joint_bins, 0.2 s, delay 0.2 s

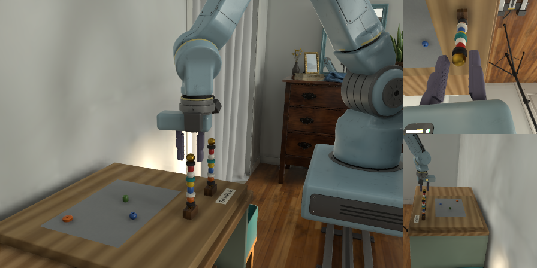R joints -38 30 3 119 -11 36 -68, 389 280 922, -1 0 -100, -98 -19 1, 28. Torso joints 529. Base. Camera 135 881 1144, 36 -89 -26, -92 -38 1

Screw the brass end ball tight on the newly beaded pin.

150 131 152 127 104 132 59 101 128 128 128 128
